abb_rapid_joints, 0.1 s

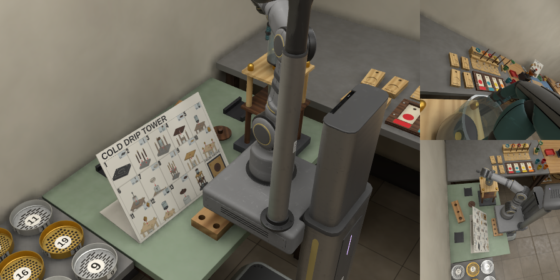R joints 10 -13 -24 102 -43 96 102, 220 -275 445, 1 -5 -100, -73 -69 3, 75, tips 13 -4 104, 20 85 106, 5 82 106. Torso joints 574. Base. Camera -516 1022 1237, 48 -61 -63, -79 -61 -1
MoveAbsJ [10.1,-12.8,-24.2,102.0,-43.4,95.9,101.5], vmax, fine, tool0;
g_MoveTo 75.1;
Set_thumb [12.6,-4.4,104.2];
Set_index [20.0,84.6,105.7];
Set_middle [5.3,82.1,105.6];
Set_torso [574.4];
Set_base [0.0,0.0,0.0];

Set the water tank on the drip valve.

MoveAbsJ [10.2,-12.8,-24.4,102.2,-43.4,95.6,101.4], vmax, fine, tool0;
g_MoveTo 62.2;
Set_thumb [11.7,-4.5,104.2];
Set_index [20.0,85.5,105.8];
Set_middle [5.4,83.2,105.7];
Set_base [-0.1,0.0,0.0];
